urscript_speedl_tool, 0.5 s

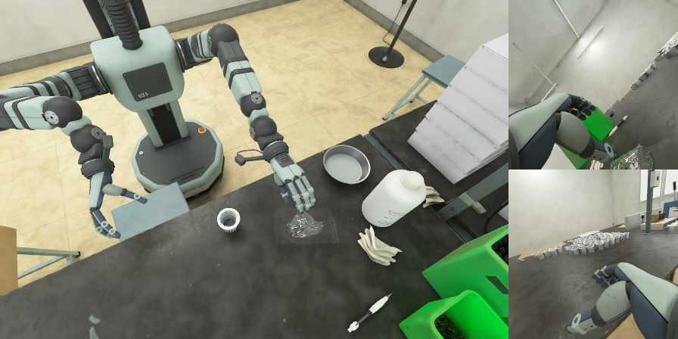R -271 532 208, 78 50 -37, -43 1 -90, 76, tips 13 -5 104, 17 84 105, 3 84 105, -11 84 102. L 100 539 245, 29 69 -67, -31 73 61, 67, tips 12 0 104, 17 -79 105, 4 -79 105, -11 -79 102. Camera 1428, 1 85 53, 100 -1 0

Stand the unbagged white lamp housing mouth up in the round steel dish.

speedl(in_tool([0.000, 0.000, 0.000, 0.00, 0.00, 0.00]), a=5) # right
rq_move(13) # right
set_thumb([0.000, 0.000, 0.000]) # right
set_index([0.000, 0.000, 0.000]) # right
set_middle([0.000, 0.000, 0.000]) # right
set_ring([0.000, 0.000, 0.000]) # right
speedl(in_tool([0.001, -0.002, -0.018, 0.00, 0.00, 0.00]), a=5) # left
rq_move(43) # left
set_thumb([0.000, 0.000, 0.000]) # left
set_index([0.000, 0.000, 0.000]) # left
set_middle([0.000, 0.000, 0.000]) # left
set_ring([0.000, 0.000, 0.000]) # left
